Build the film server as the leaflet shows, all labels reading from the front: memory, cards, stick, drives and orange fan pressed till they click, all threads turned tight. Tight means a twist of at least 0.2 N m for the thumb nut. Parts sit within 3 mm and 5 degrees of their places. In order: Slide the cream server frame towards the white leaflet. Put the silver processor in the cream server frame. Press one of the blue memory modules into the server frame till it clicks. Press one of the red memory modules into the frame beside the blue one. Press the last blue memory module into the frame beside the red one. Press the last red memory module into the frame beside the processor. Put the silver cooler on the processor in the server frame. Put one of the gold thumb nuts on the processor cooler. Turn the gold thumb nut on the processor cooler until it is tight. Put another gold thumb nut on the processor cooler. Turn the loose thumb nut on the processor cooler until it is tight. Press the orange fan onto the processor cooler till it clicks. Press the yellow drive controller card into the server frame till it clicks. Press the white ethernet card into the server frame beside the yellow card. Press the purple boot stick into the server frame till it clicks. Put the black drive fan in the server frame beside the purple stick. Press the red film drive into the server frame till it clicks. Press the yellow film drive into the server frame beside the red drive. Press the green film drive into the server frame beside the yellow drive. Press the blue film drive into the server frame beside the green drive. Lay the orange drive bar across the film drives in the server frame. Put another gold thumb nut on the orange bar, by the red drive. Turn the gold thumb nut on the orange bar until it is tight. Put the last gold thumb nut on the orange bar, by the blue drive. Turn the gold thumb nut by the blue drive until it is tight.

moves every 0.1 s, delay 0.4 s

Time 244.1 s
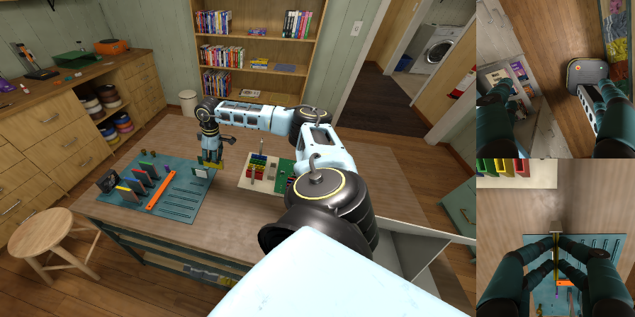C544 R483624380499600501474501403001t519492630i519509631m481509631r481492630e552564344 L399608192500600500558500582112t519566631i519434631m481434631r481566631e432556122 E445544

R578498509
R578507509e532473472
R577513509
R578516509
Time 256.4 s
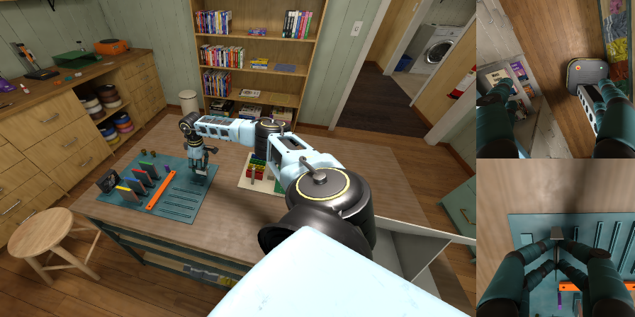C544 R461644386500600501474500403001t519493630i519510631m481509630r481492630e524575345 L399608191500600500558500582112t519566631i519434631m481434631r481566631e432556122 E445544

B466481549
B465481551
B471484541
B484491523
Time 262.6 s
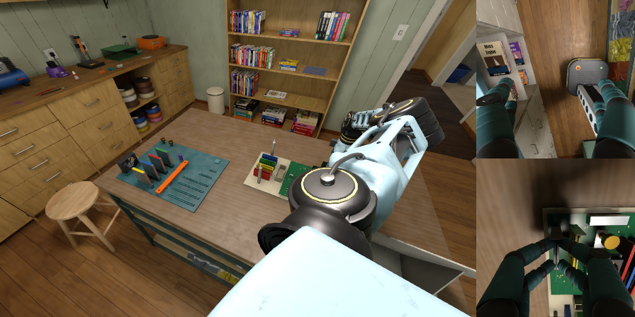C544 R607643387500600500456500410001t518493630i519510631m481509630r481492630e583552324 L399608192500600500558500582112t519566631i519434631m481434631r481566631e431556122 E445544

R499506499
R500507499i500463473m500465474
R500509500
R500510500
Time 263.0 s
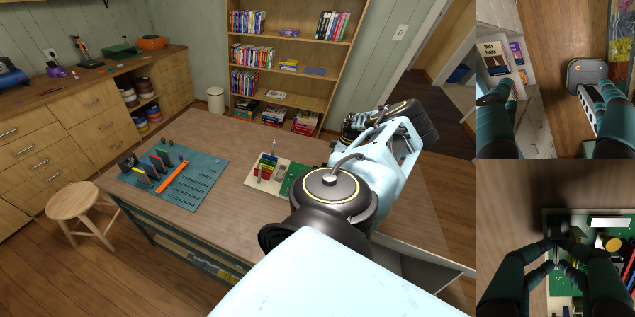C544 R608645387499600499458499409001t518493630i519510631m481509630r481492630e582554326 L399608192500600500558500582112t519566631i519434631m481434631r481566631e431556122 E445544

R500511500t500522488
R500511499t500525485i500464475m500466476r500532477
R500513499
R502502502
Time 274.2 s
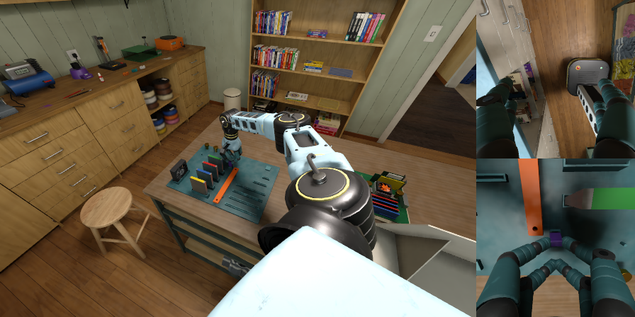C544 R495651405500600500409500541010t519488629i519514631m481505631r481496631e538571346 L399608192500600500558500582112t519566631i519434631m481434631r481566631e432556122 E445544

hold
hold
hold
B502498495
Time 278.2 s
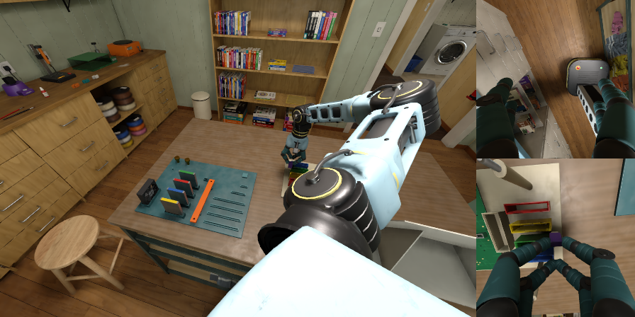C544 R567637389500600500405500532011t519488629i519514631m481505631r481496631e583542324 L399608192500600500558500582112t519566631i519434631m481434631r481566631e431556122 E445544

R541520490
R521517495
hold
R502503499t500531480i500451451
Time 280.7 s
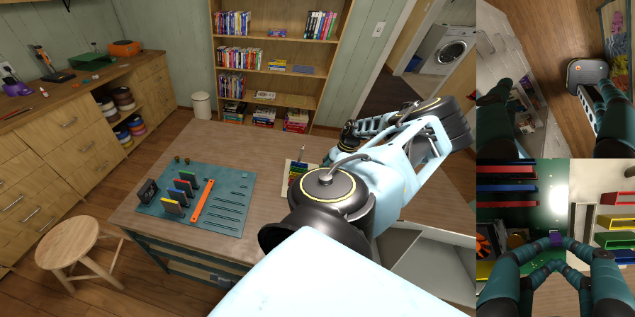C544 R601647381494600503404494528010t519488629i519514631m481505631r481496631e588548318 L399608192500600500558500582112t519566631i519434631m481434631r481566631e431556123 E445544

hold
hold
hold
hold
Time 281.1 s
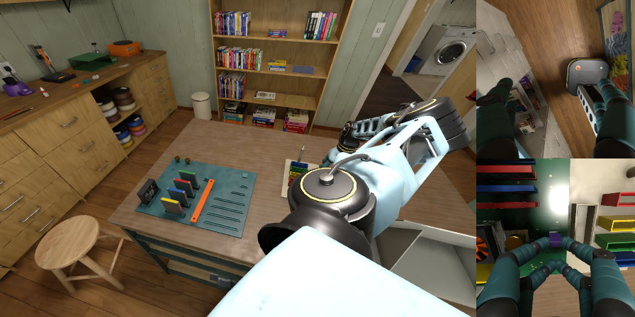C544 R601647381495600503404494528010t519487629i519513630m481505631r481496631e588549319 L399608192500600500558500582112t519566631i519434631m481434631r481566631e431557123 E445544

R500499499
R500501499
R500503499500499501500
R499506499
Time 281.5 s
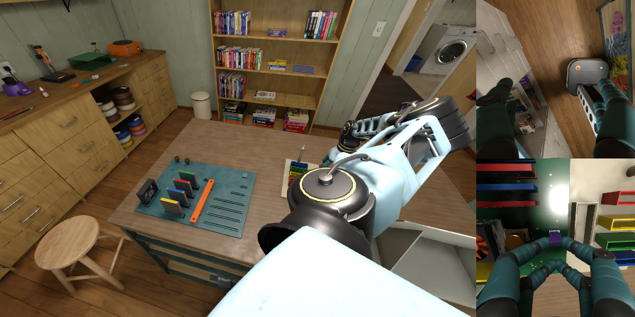C544 R601647381495600503404494528010t519487629i519513630m481505631r481496631e587548318 L399608192500600500558500582112t519566631i519434631m481434631r481566631e431556122 E445544

R500508500
R500510500
R500511501
R499513501
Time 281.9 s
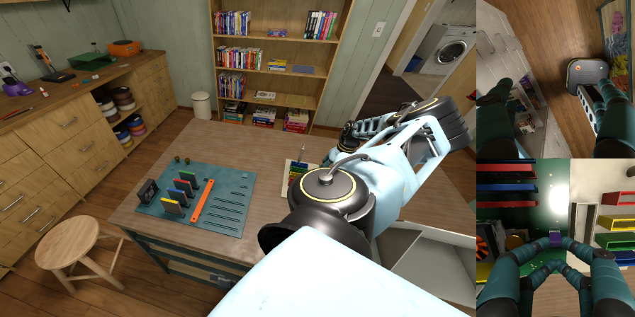C544 R601648381494600503404493528010t519487629i519513630m481505631r481496631e588549319 L399608192500600500558500582112t519566631i519434631m481434631r481566631e431556123 E445544

R499514502t500535476i500454458
hold
hold
hold
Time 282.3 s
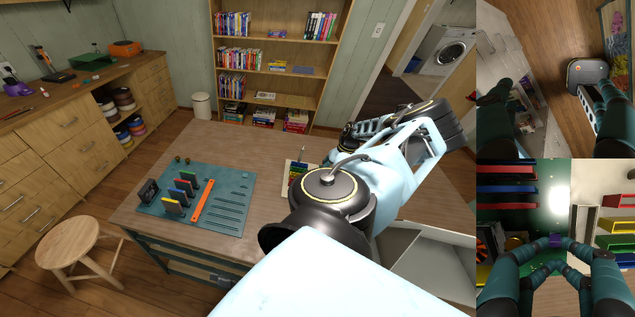C544 R602649381494600503404493527010t519486629i519512629m481505631r481496631e587550321 L399608192500600500558500582112t519566631i519434631m481434631r481566631e432557124 E445544

R500510501501500500500
R501502502500500500500
hold
hold
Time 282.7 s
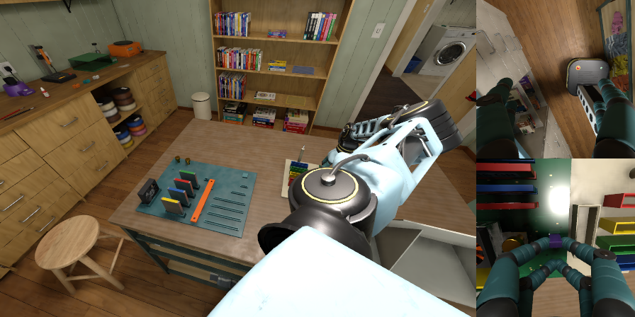C544 R602650381494600503404493528010t519487628i519514629m481505631r481496631e587551321 L399608192500600500558500582112t519566631i519434631m481434631r481566631e432557124 E445544

hold
hold
hold
R499503499502500500500
R499502499t500526485i500460471m500460465r500540465
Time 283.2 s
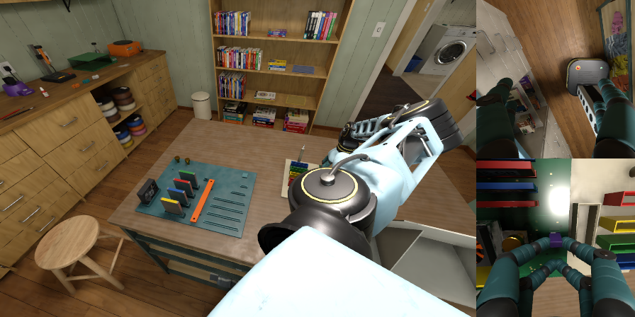C544 R601649381493600502404493528010t519487628i519514630m481505631r481496631e587550320 L399608192500600500558500582112t519566631i519434631m481434631r481566631e431556123 E445544

Rt500510496i500484493m500484491r500516491
Rt500499500i500501500m500501500r500499500
Rt500497500i500503500m500503500r500497500
Rt500495500i500504500m500504500r500495500
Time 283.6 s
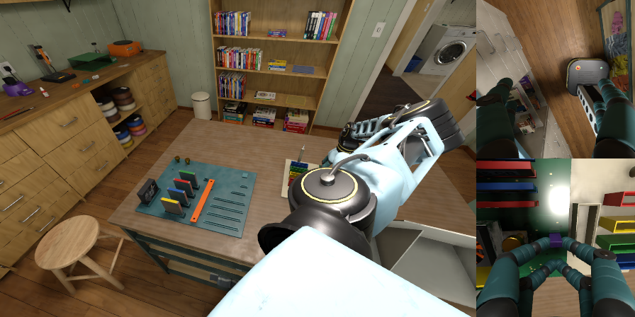C544 R601649381493600504404493528011t519487628i519514630m481505631r481496631e587550320 L399608192500600500558500582112t519566631i519434631m481434631r481566631e431556123 E445544

Rt500492501i500506500m500512499r500487499
Rt500491502i500505501m500512500r500488500
Rt500497502i500501501
R500497499t500502501
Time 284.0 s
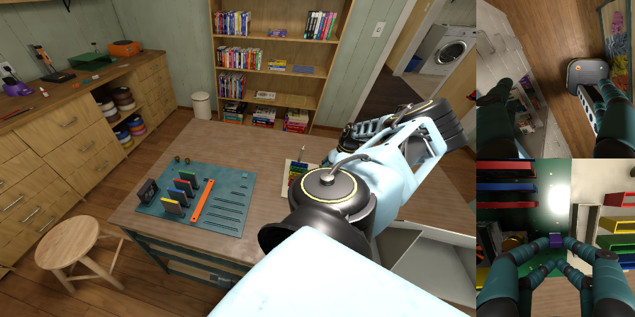C544 R601650380493600504404493528018t519484629i519517630m481508631r481492631e587550319 L399608192500600500558500582112t519566631i519434631m481434631r481566631e431556123 E445544

R499485499
R494471498500498499500t500495500i500507500m500508500r500491500
R476463494500493499500t500481501i500519500m500520500r500480500
R455461488500488499500t500471501i500530500m500530500r500470500
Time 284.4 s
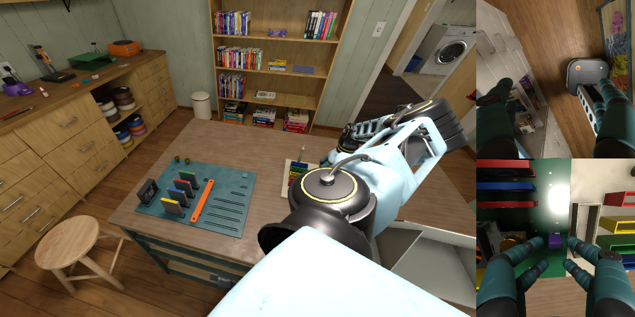C544 R601650381493600504404493528027t519478631i519521631m481520631r481481631e587550319 L399608192500600500558500582112t519566631i519434631m481434631r481566631e431556122 E445544

R438464485500484499500t500474500i500527500m500527500r500473500e502464481
R430466483501481499500m500518499r500482499e501470483
R427469483501480499500
R426472482500479499500m500503499
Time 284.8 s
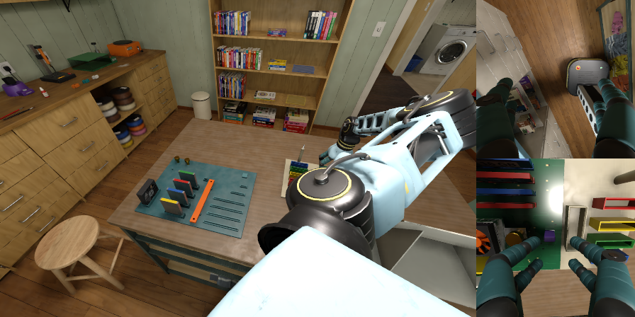C544 R595640379494600504403494522059t519461632i519536632m481536632r481464632e588541315 L399608192500600500558500582112t519566631i519434631m481434631r481566631e431556122 E445544

R425479482500479499500
R423486481500479500500
R422494481500479500500e491500515
R421499482500479500500e491509521
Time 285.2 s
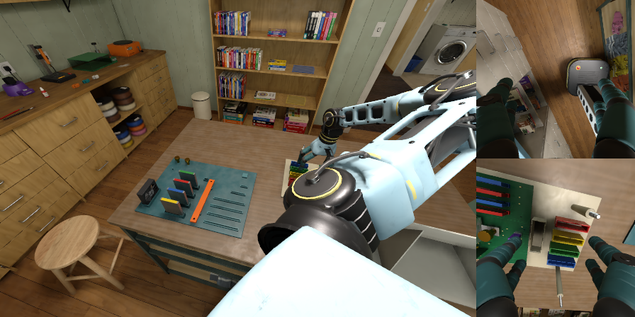C544 R571629374496600504400496500091t519446631i519553631m481554631r481447631e588531310 L399608192500600500558500582112t519566631i519434631m481434631r481566631e431556123 E445544

R421503483500478500500
R421504484500478500500
R422505483500479499500
R422505483500479499500
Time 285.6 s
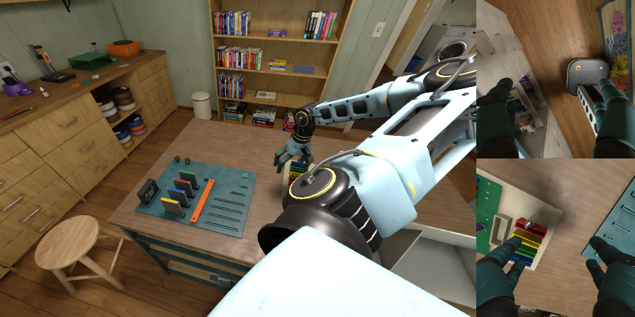C544 R546626368497600503403498476092t519446631i519554631m481554631r481446631e585529315 L399608192500600500558500582112t519566631i519434631m481434631r481566631e431556123 E445544

R422505482501479500500
R422504481501479500500
R423504480501479500500
R424504479500479500500
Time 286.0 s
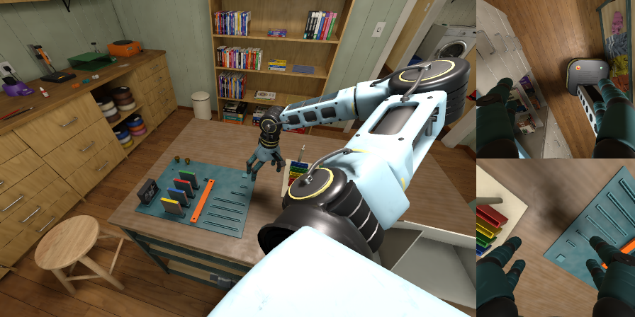C544 R519627363498600502412499452092t519446631i519554631m481554631r481446631e579538327 L399608192500600500558500582112t519566631i519434631m481434631r481566631e431556122 E445544

R424505480500479500500
R423505480500479500500
R422504480501479500500e430549514
R422504480501479499500e426539508
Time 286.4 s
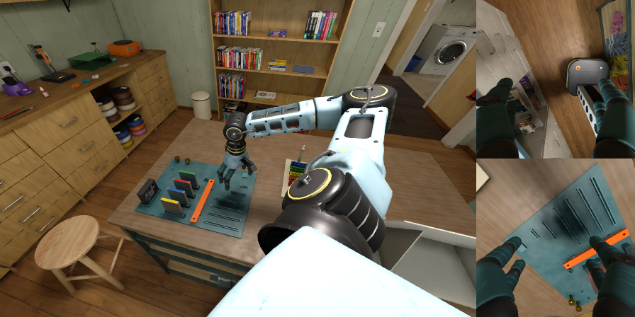C544 R493629357499600502426500432092t519446631i519554631m481554631r481446631e566555339 L399608192500600500558500582112t519566631i519434631m481434631r481566631e431556122 E445544

R423504480501478499500
R423504481500478500500
R423504481500478500500 L501500499
R423505481500479500500
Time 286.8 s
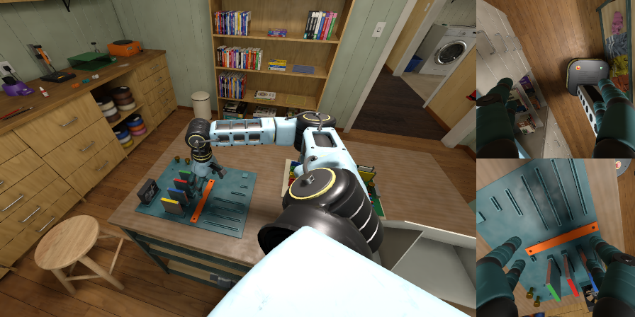C544 R467631350499600501445501417092t519446631i519554631m481554631r481446631e544573345 L399608192500600500558500582112t519566631i519434631m481434631r481566631e432556122 E445544

R424507482501479500500
R427510483501480500500
R438513485501482500500
R452515489501486501500
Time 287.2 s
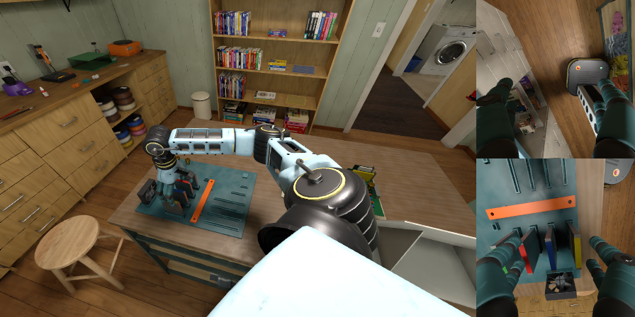C544 R441633344501600501467501405092t519446631i519554631m481554631r481446631e518580342 L399608192500600500558500582112t519566631i519434631m481434631r481566631e432556122 E445544

R472511494
hold
R497502501
hold
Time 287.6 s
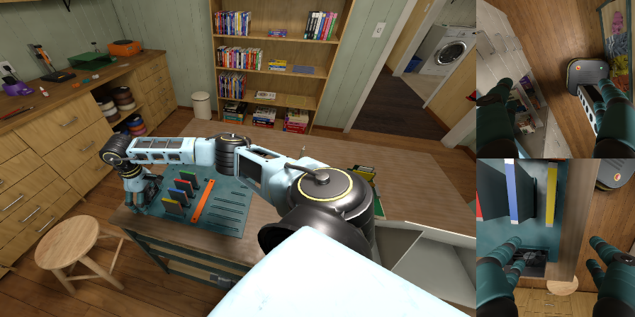C544 R419636339502600501488501401092t519446631i519554631m481554631r481446631e495579332 L399608192500600500558500582112t519566631i519434631m481434631r481566631e433557122 E445544

R501500501
hold
hold
hold
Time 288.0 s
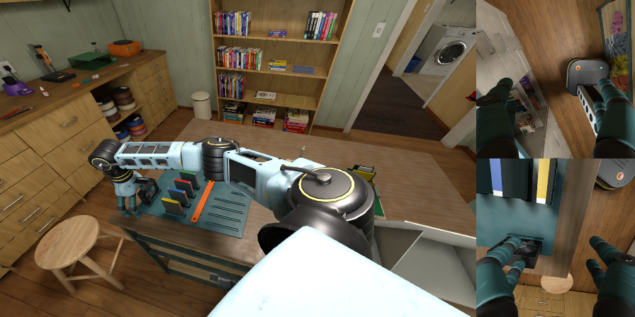C544 R416638339501600501491501400092t519446631i519554631m481554631r481446631e491579330 L399608191500600500558500582112t519566631i519434631m481434631r481566631e432557122 E445544

R503500501
hold
R503500501
hold
R502499501500499500500
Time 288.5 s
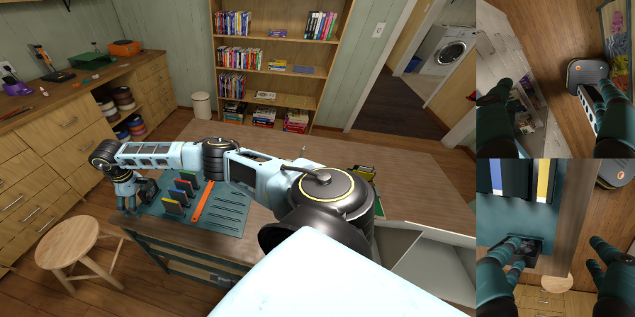C544 R416638339500600501491502400092t519446631i519554631m481554631r481446631e492579330 L399608191500600500558500582112t519566631i519434631m481434631r481566631e432557122 E445544

hold
hold
B503502497
B513507488
B527515476
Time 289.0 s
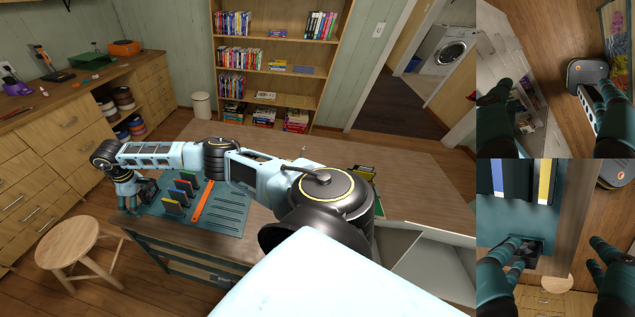C544 R416638339501600501491501400092t519446631i519554631m481554631r481446631e492579330 L399608191500600500558500582112t519566631i519434631m481434631r481566631e432557122 E445544

B539521466
B545524461
B544524461
B538521465
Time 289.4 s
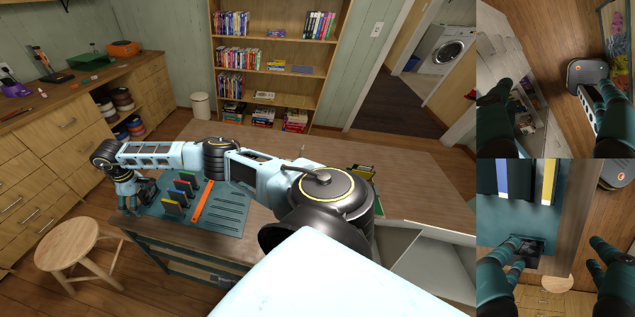C544 R415638339500600502492502400092t519446631i519554631m481554631r481446631e488579331 L398608192499600500558500582112t519566631i519434631m481434631r481566631e426557124 E445544

B528515474
B514507487
hold
hold
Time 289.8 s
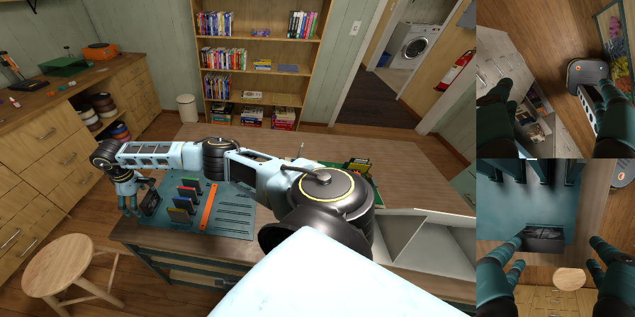C544 R417639339501600501492501400092t519446631i519554631m481554631r481446631e493579330 L400609192501600500558500582112t519566631i519434631m481434631r481566631e431556123 E445544

hold
hold
hold
hold
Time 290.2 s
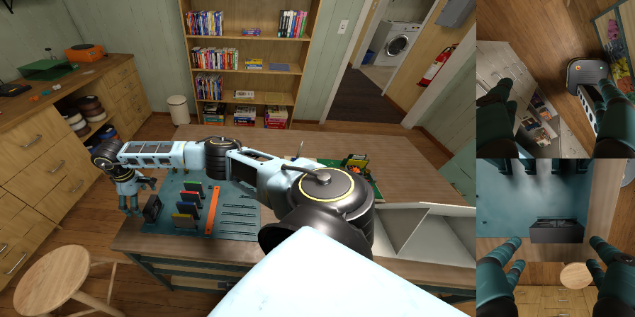C544 R417638339500600501492501400092t519446631i519554631m481554631r481446631e494579330 L400608191500600500558500582112t519566631i519434631m481434631r481566631e434557122 E445544

hold
hold
R503494500499500501500
R502490500
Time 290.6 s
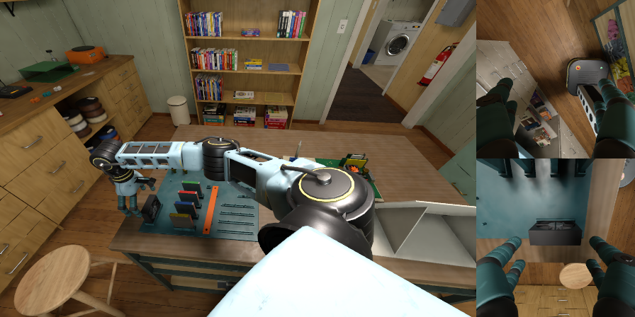C544 R416638339501600501492501400092t519446631i519554631m481554631r481446631e492579330 L399608192500600500558500582112t519566631i519434631m481434631r481566631e433556122 E445544

R502490500
hold
hold
hold
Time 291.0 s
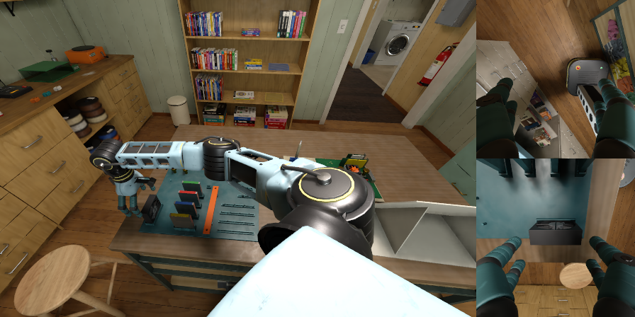C544 R416637339500600501492501400092t519446631i519554631m481554631r481446631e492578331 L399608191500600500558500582112t519566631i519434631m481434631r481566631e432557122 E445544

hold
hold
R501507500
R501515500499501500500
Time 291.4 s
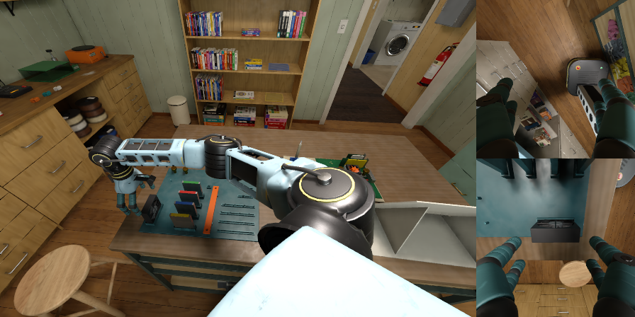C544 R416635339500600501492501400092t519446631i519554631m481554631r481446631e493578331 L399608191500600500558500582112t519566631i519434631m481434631r481566631e432557122 E445544

R501521500
R501521500
R501515501
hold
hold
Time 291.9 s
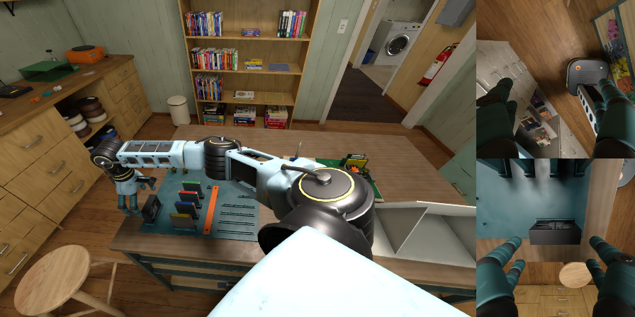C544 R416639339500600500491500400092t519446631i519554631m481554631r481446631e492579330 L399608192500600500558500582112t519566631i519434631m481434631r481566631e432557122 E445544

hold
Rt500506500i500495500m500494500r500506500
Rt500512500i500489500m500488500r500512500
Rt500512500i500489500m500488500r500512500
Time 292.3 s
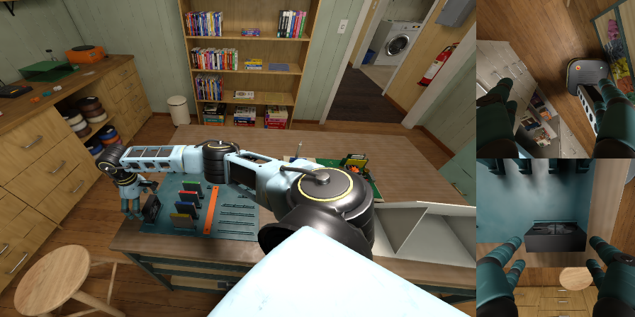C544 R416643339500600500491500400092t519446631i519554631m481554631r481446631e492580329 L399608191500600500558500582112t519566631i519434631m481434631r481566631e432557122 E445544

Rt500511500i500489500m500488500r500512500
Rt500498500i500501500m500488500r500512500
Rm500488500r500512500
Rm500488500r500512500
Rm500489500r500512500
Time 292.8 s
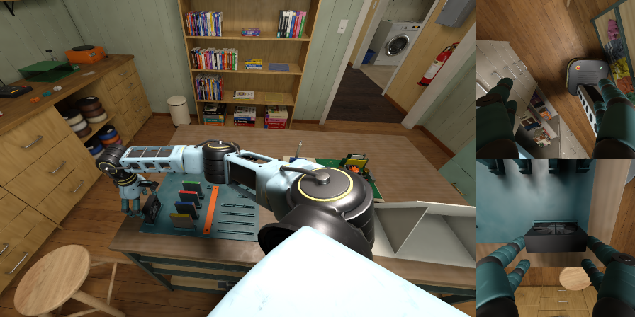C544 R416643339500600500491500400076t519455631i519547631m481543631r481457631e492580329 L399608191500600500558500582112t519566631i519434631m481434631r481566631e432557122 E445544

Rt500510500i500486500m500490498r500510498
Rt500520498i500471497m500479493r500520493
Rt500527496i500461493m500473488r500527488
Rm500479490r500522490
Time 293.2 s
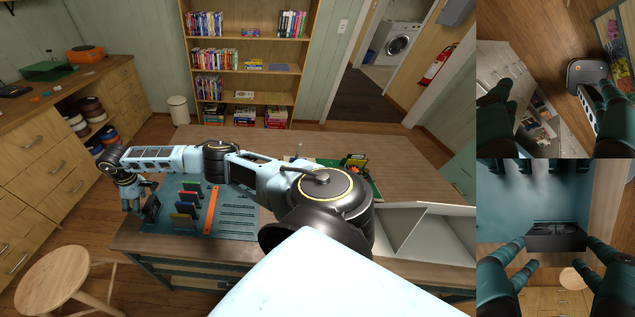C544 R416643339500600500491500400080t519453631i519548631m481530631r481470631e492580329 L399608191500600500558500582112t519566631i519434631m481434631r481566631e432557122 E445544

Rt500527496i500459491m500487494r500514494
Rm500492498r500508498
hold
hold
